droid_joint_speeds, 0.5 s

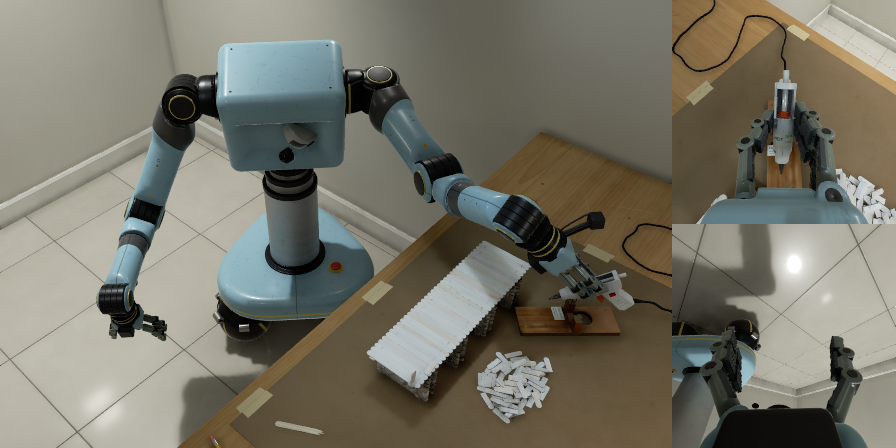R joints 27 26 89 25 -115 -1, 424 -406 402, -31 0 -95, 0 -100 0, 104. L joints 99 16 38 -39 -96 -125, 734 579 851, 9 72 -69, 99 -12 0, 25. Torso joints 114. Camera 1551 58 1764, -75 4 -67, 6 100 -1

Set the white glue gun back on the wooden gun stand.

[0.00, 0.00, 0.00, 0.00, 0.00, 0.00, 0.00, -0.15, -0.11, 0.10, -0.12, -0.12, 0.19, 0.88, 0.000]
